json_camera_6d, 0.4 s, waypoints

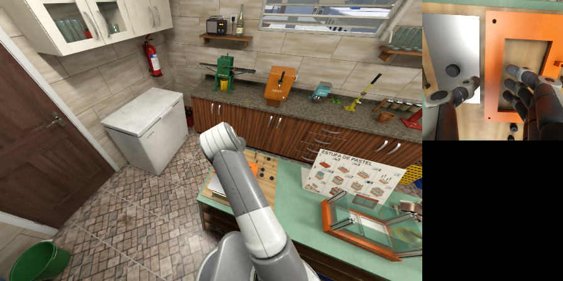R 143 217 987, 0 70 72, 37 -67 65, 47, tips 0 -36 176, 30 34 178, 0 34 178, -30 34 178. Base. Camera 933, 0 -70 -72
{"arm": {"position": [0.143, 0.217, 0.987], "rotation": [-0.929, -0.266, 0.259, 0.371, -0.665, 0.648], "gripper": 0.047, "thumb": [0.000, -0.036, 0.176], "index": [0.030, 0.034, 0.178], "middle": [0.000, 0.034, 0.178], "ring": [-0.030, 0.034, 0.178]}, "base": [0.000, 0.000, 0.000]}

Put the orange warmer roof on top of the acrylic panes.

{"arm": {"position": [0.146, 0.236, 1.012], "rotation": [-0.929, -0.265, 0.258, 0.370, -0.664, 0.650], "gripper": 0.047, "thumb": [0.000, -0.036, 0.176], "index": [0.030, 0.034, 0.178], "middle": [0.000, 0.034, 0.178], "ring": [-0.030, 0.034, 0.178]}, "base": [0.000, 0.000, 0.000]}
